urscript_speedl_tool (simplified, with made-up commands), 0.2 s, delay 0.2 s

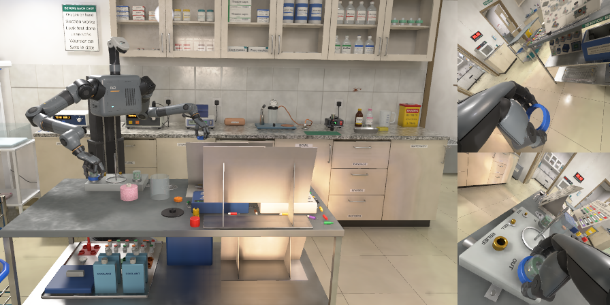R -678 590 1858, 0 100 0, 100 0 -4, 49, tips 17 14 123, 27 80 125, 6 80 125, -13 41 58. L -187 543 2669, 0 100 1, -83 -1 56, 50, tips 17 -13 123, 27 -80 125, 6 -79 124, -14 -43 56. Base. Camera 656, 0 24 97, 100 -2 0

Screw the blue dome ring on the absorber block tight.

right: speedl(in_tool([0.001, -0.001, -0.004, 0.03, -0.01, 1.83]), a=5)
right: rq_move(164)
right: set_thumb([0.000, 0.000, 0.000])
right: set_index([0.000, 0.000, 0.000])
right: set_middle([0.000, 0.000, 0.000])
right: set_ring([-0.001, 0.009, -0.003])
left: speedl(in_tool([0.000, 0.000, 0.000, 0.00, 0.00, 0.00]), a=5)
left: rq_move(163)
left: set_thumb([0.000, 0.000, 0.000])
left: set_index([0.000, 0.000, 0.000])
left: set_middle([0.000, 0.000, 0.000])
left: set_ring([0.000, 0.000, 0.000])
set_base([0.000, 0.000, 0.00])
